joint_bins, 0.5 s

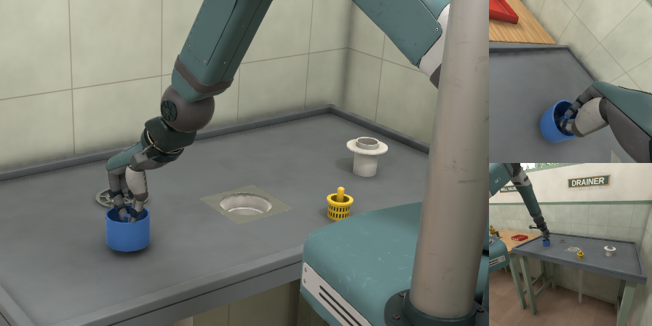R joints -22 47 104 -8 0, 600 235 905, 0 0 -100, 93 38 0, 0, tips 15 37 124, 16 58 125, 7 44 64. Torso joints 721. Base. Camera -514 585 1473, 83 -41 -38, -42 -90 4

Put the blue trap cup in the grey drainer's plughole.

153 116 132 136 129 0 128 128 128 128 128 128 128 129 127 128 128 128 128
